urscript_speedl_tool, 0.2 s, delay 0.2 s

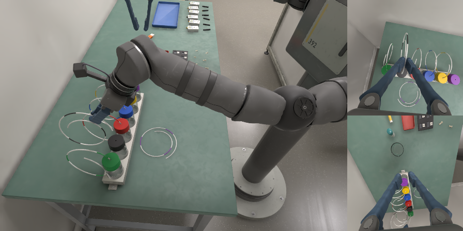R -112 397 780, 0 100 0, 100 0 -7, 20. L -203 460 371, -57 82 4, 7 -1 100, 2. Camera 1490, 3 77 64, 100 -3 0

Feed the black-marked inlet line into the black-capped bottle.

speedl(in_tool([0.000, 0.000, 0.000, 0.00, 0.00, 0.00]), a=5) # right
rq_move(213) # right
speedl(in_tool([-0.029, -0.003, 0.039, 0.00, 0.00, 0.00]), a=5) # left
rq_move(255) # left
